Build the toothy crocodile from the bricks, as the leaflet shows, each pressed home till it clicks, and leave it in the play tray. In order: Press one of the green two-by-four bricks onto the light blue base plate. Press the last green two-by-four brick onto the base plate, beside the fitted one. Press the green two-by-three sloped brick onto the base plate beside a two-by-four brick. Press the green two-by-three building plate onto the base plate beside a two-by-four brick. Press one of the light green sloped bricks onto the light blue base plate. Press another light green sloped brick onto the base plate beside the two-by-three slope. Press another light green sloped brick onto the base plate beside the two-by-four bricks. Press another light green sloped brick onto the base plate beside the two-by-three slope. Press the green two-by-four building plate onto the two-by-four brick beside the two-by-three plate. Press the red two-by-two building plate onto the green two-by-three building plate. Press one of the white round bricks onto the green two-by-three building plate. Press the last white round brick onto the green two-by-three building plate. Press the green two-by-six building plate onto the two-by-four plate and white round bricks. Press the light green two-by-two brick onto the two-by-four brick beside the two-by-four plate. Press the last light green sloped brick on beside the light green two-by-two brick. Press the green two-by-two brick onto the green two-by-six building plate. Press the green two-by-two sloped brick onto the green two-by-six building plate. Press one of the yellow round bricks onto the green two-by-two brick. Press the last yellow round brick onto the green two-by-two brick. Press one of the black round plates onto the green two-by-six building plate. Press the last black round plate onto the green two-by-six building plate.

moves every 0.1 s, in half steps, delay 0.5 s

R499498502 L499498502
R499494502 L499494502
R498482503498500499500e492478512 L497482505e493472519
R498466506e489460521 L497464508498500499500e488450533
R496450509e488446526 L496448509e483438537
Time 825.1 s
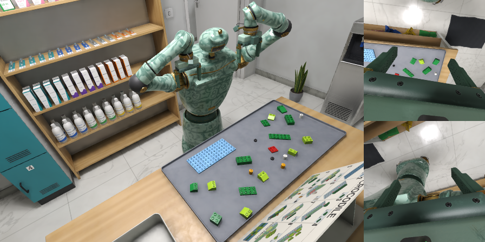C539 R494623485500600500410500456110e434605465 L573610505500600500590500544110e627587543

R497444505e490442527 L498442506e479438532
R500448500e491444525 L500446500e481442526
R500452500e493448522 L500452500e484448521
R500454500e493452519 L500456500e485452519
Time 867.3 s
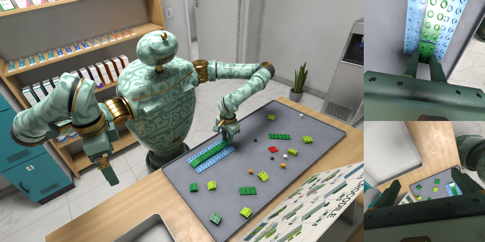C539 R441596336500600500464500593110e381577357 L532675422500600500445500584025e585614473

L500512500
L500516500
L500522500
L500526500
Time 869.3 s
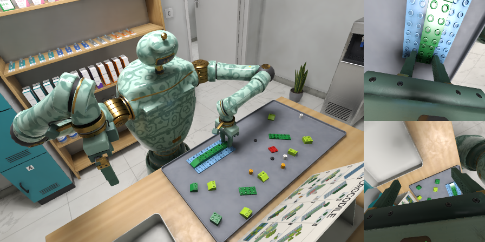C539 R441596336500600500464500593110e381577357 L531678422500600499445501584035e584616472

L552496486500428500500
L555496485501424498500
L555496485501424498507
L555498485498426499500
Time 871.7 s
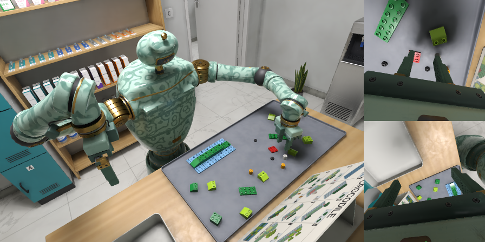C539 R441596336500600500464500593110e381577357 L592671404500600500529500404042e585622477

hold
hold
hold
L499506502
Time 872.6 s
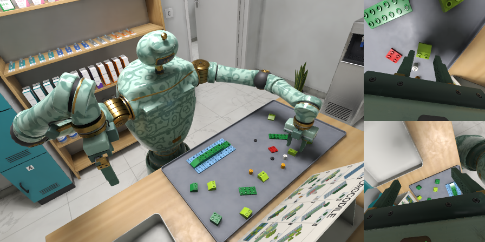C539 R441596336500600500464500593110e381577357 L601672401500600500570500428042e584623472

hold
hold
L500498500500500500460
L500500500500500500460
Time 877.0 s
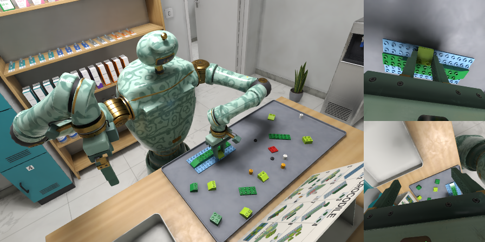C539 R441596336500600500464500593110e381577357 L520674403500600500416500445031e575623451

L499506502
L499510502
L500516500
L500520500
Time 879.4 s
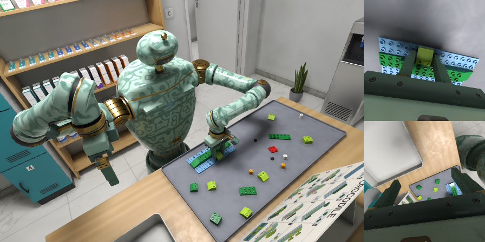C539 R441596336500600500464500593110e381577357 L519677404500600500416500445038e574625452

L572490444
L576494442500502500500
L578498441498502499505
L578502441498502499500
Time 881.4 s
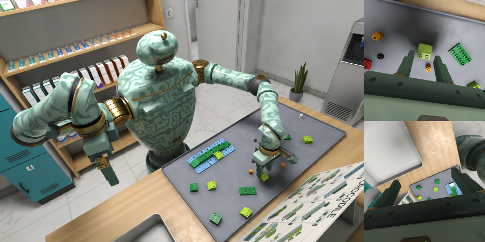C539 R441596336500600500464500593110e381577357 L559673373500600500415500448043e571615445

L499500502
L500500500500502500460
L500500500500502500460
L500498500500500500490
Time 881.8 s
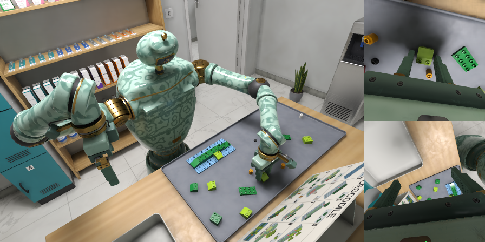C539 R441596336500600500464500593110e381577357 L559679373500600500415500448043e571619445

L499498502500500500490
L499498502500500500490
hold
hold
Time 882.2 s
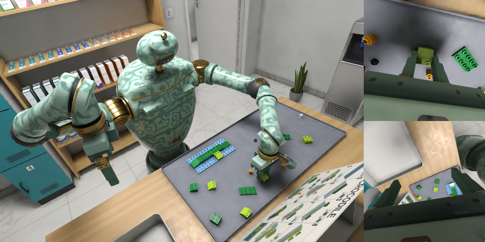C539 R441596336500600500464500593110e381577357 L559679373500600500414500449031e571619445

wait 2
L500478500
L494458501
L471452512e506482506
L444462524500498500500
L422474533
L410484537502498501500
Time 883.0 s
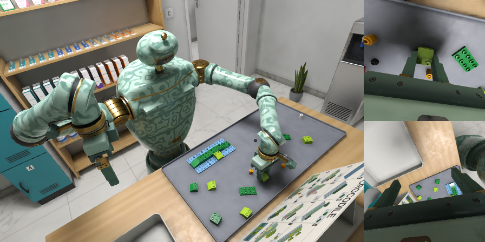C539 R441596336500600500464500593110e381577357 L559679373500600500414500449031e571619445

L403490540502498501500
L403492540
L403494540502498501500
L401496539
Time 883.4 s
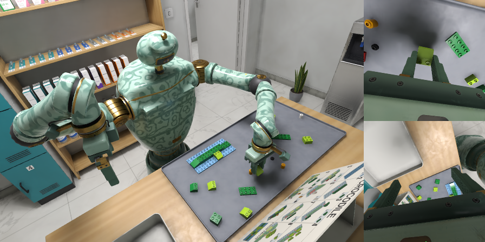C539 R441596336500600500464500593110e381577357 L552670376500600499415500448031e572616446

L401500539
L405502536500498500500
L420504532
L439506525
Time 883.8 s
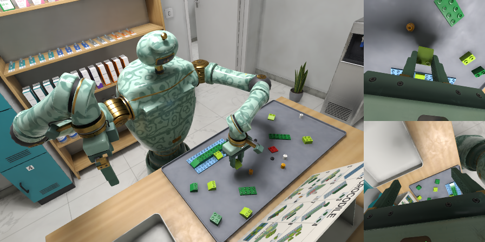C539 R441596336500600500464500593110e381577357 L532668384500600499415500447031e572616446

L467510514
L488514507
L499522502
L500528500
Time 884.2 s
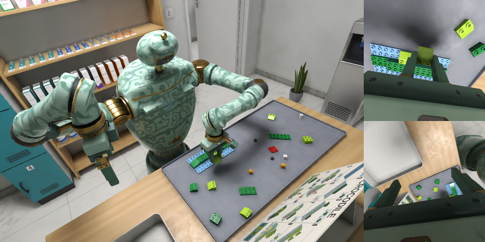C539 R441596336500600500464500593110e381577357 L512668392501600500416500446031e567618441

L500520500
hold
hold
hold
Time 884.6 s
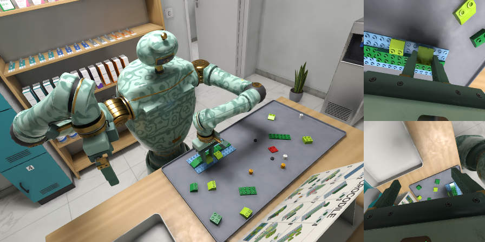C539 R441596336500600500464500593110e381577357 L506671395500600500416500446031e564620438

hold
L497504508e501514503
L495510511e502518504
L495512508
L498508503
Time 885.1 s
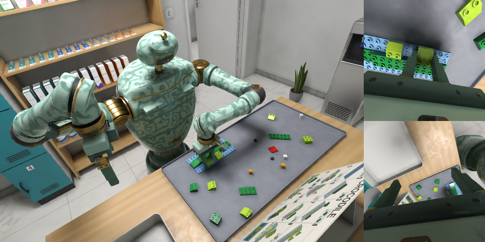C539 R441596336500600500464500593110e381577357 L506674395500600500416500446031e564622438

L499504502
L499506502
L499510502
L499516502
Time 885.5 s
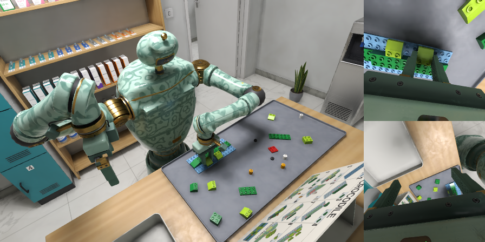C539 R441596336500600500464500593110e381577357 L505676396500600500416500446031e564624439

L499520502
L499520502
L499522502
L499520502
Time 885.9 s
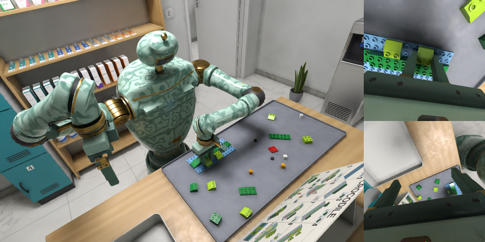C539 R441596336500600500464500593110e381577357 L505677396500600500416500446031e564625439

L499510502
L499500502
L499498502
hold
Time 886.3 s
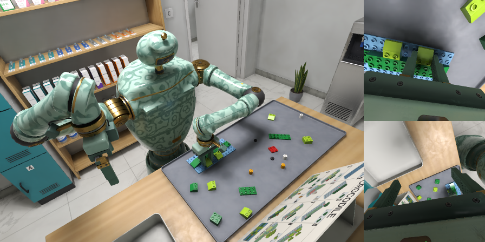C539 R441596336500600500464500593110e382577357 L505678396500600500416500446031e564626439

hold
hold
L500498500500498500510
L499498502500498500507
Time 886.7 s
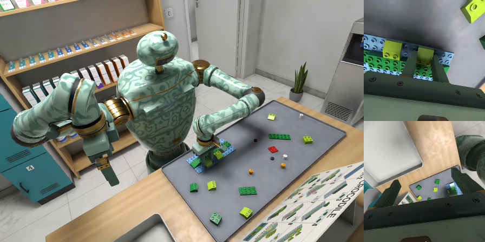C539 R441596336500600500464500593110e382578357 L505678396500600500416500446031e564626439

hold
hold
L500496500
L500478500
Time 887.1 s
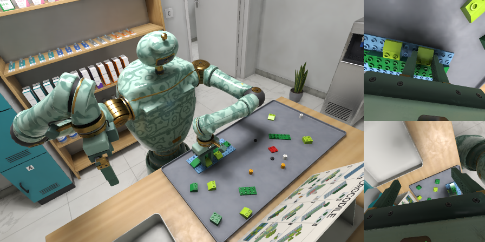C539 R441596336500600500464500593110e381577357 L505678396500600500416500446031e564626439

L505460503499498502500
L532460516500484500500
L563472531500466500500
L585482545502452501500
L595488552502448501500
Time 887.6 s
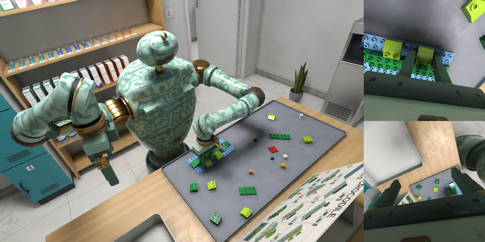C539 R441596336500600500464500593110e382577357 L505677396500600500417500445038e564626439

L597492556501446498500
L596496557501446498505
L595496559501446498500
L596498562501446498500
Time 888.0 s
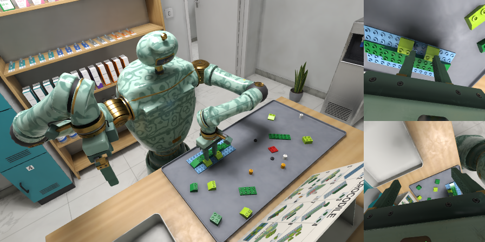C539 R441596336500600500464500593110e381577357 L512670399500600499424500435038e569622444

L593498562500446500500
L592498564500446500500
L590500567503446499500
L589500569503446499500
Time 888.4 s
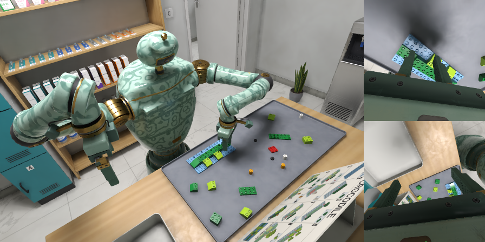C539 R441596336500600500464500593110e381577357 L532668410500600499454499411043e581622464

L589500569501446498500
L588500571501446498500
L584502573501448498500
L583502575501448498500
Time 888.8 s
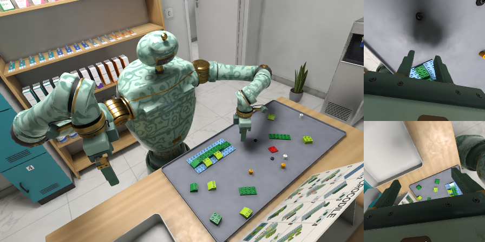C539 R441596336500600500464500593110e381577357 L552668423499600499492499400043e587622487

L582504576501446498500
L579506577500446500500
L574508577500450500500
L569508570501454498500
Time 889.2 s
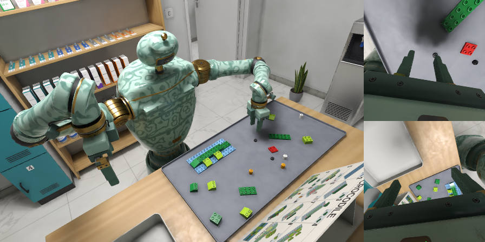C539 R441596336500600500464500593110e381577357 L571668437500600499532500405043e586621509

L551512554501464498500
L532514535501476498500
L514508516500488500500
L504502505
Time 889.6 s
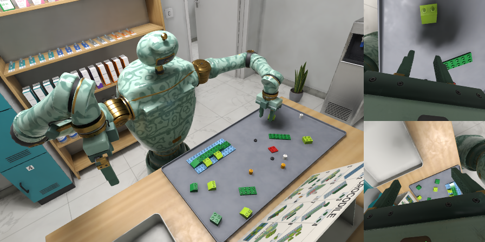C539 R441596336500600500464500593110e381577357 L589669453500600499566500425043e580617526

L499500502
L499500502501500498500
hold
hold
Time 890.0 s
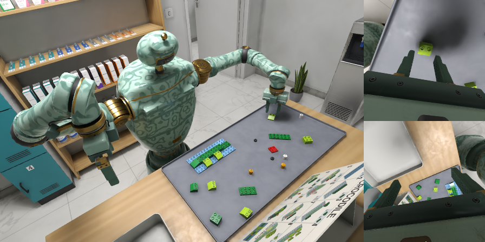C539 R441596336500600500464500593110e381577357 L600672465500600500583500445043e576614534

L498506499
L497514498500502500500
L498526499
L498534499
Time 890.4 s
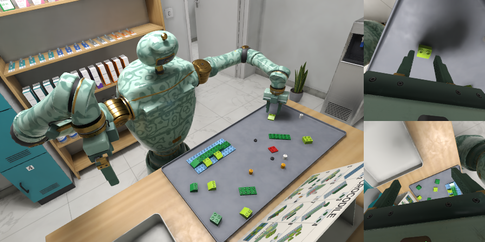C539 R441596336500600500464500593110e381577357 L601672465500600500584500446043e576614534

L500526500
L499512502
hold
hold
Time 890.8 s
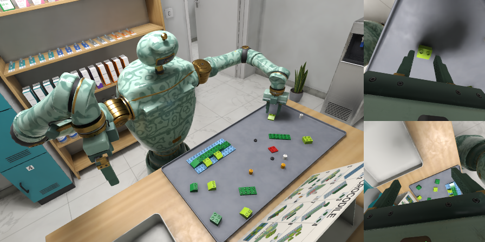C539 R441596336500600500464500593110e382577357 L601674465500600500584500446043e576614534

L500500500
L500500500500500500460
L500500500500500500460
L500498500500500500466
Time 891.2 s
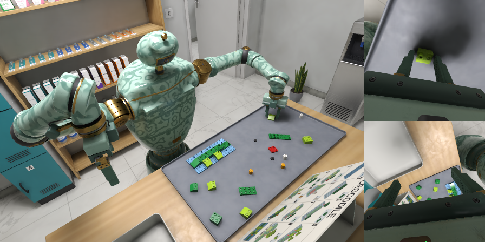C539 R441596336500600500464500593110e382577357 L601679465500600500584500446043e576615534

hold
hold
hold
hold
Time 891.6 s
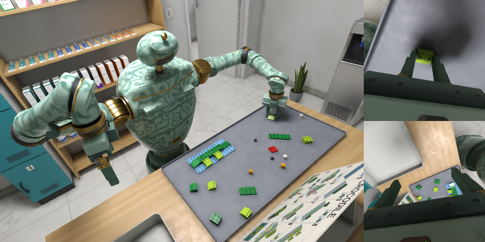C539 R441596336500600500464500593110e381577357 L601679465500600500584500446031e576615534

hold
L499478502
L495458497500504500500
L479456477500520500500
L458466454500538500500
L439476437500550500500
L428484430499554502500
L422488429501556503500
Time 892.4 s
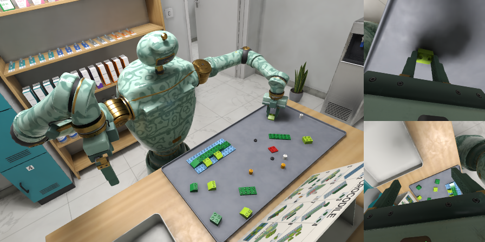C539 R441596336500600500464500593110e381577357 L601678465500600500584500446031e576615534

L418490431500558500500e526514431
L415494436500558500500e522510429
L413494439499558502500
L410496444499556502500
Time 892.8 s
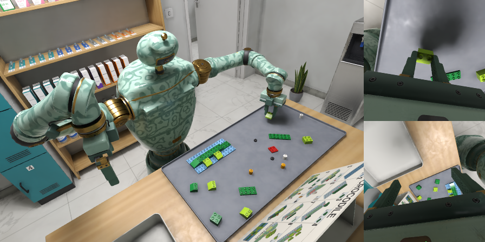C539 R441596336500600500464500593110e382577357 L593670457501600500569500427031e579617529

L409496446499556502500
L405496451499558502500
L403496454499558502500
L402498460500556500500
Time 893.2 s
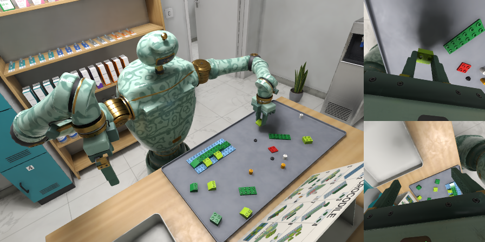C539 R441596336500600500464500593110e381577357 L576668442501600500533500406031e584620514

L400500464500556500500
L399500468499558502500
L397500472501558503500
L396502476501556503500
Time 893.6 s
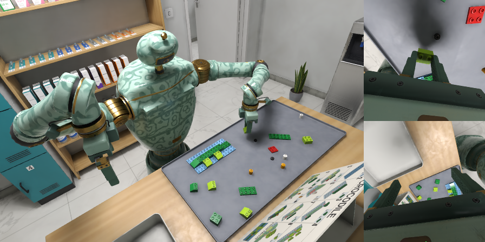C539 R441596336500600500464500593110e381577357 L556667431500600500491500400031e587622496

L399504480499554502500
L413506487499548502500
L433508493499536502500
L463512498499520502500
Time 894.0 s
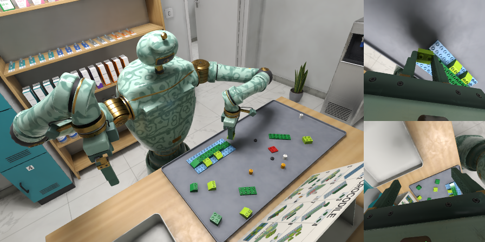C539 R441596336500600500464500593110e381577357 L535667423501600500451500413031e584623475

L488516500
L500522500
L502526501
L501518503
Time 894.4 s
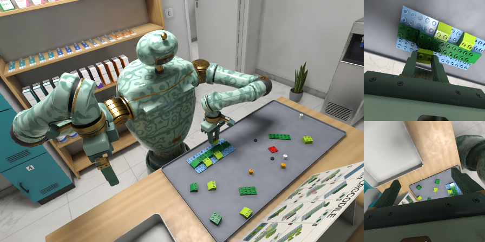C539 R441596336500600500464500593110e381577357 L514668419501600500421501438031e577623455

hold
L500500500
hold
hold
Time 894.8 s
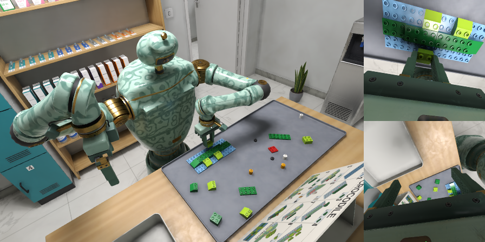C539 R441596336500600500464500593110e381577357 L509672418500600500416500446031e574625452

hold
L502504497
L505510492498498499500
L504510493
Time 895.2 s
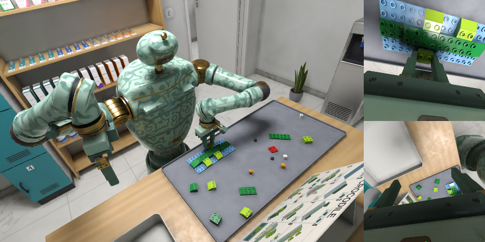C539 R441596336500600500464500593110e381577357 L510674418500600500416500446031e574627452

L501506498
L500506500
L500506500
L500510500
L499516502
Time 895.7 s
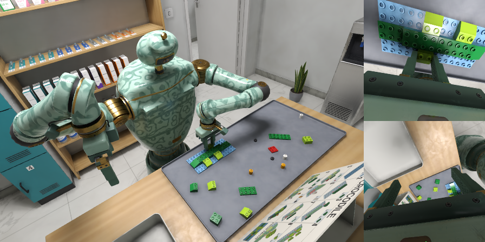C539 R441596336500600500464500593110e381577357 L510676417500600499417500445031e574627452

L499520502
L499522502
hold
L499520502
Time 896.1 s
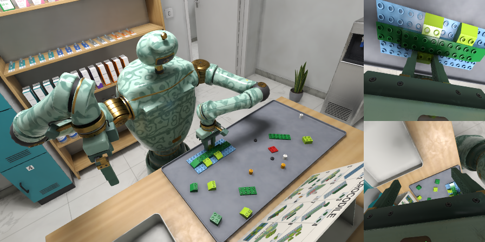C539 R441596336500600500464500593110e381577357 L510677417500600499417500445031e574628452

L499510502
L499500502
L499498502
hold
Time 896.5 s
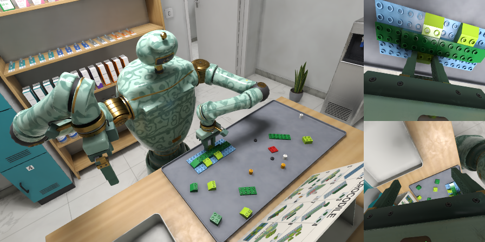C539 R441596336500600500464500593110e381577357 L510677417501600499417500445031e574628453

hold
hold
L500498500500500500510
L500498500500500500507
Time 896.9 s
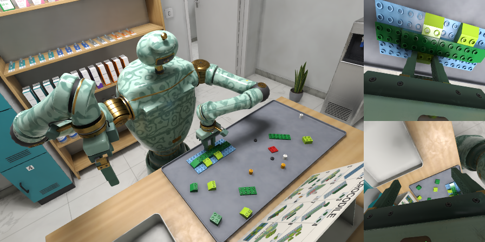C539 R441596336500600500464500593110e381577357 L510677417501600499417500445031e574628452

L500496500
L500478500
L499460497500498500500
L498462470500482500500
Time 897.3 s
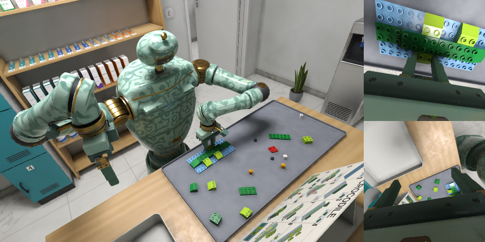C539 R441596336500600500464500593110e381577357 L510677417500600499417500445033e574628452

L497474441500464500500
L495486419500452500500
L495492409500446500500
L494496406500446500500
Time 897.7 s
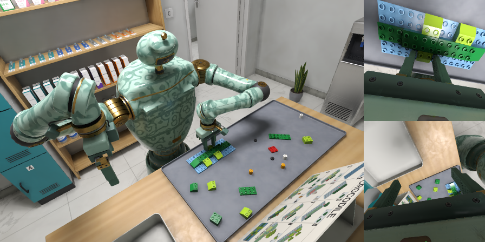C539 R441596336500600500464500593110e381577357 L510674417500600499417500445038e574627452

L494498406500444500505
L494502403498444499500
L495504404498444499500
L495506409498448499500
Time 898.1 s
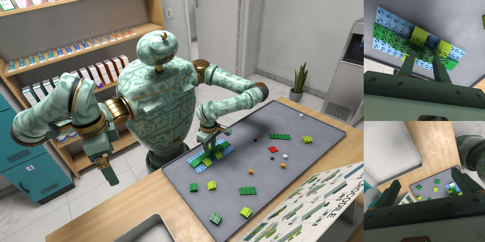C539 R441596336500600500464500593110e381577357 L510669404500600500435500424038e570624446

L495508416497452501500e449494460
L496510436497462501500
L498510458498474499500
L499508480498486499500
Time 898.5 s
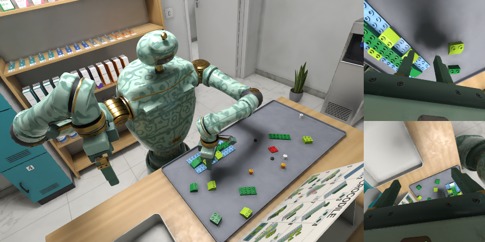C539 R441596336500600500464500593110e381577357 L508669384500600501470501405043e561625436

hold
hold
hold
L501506503
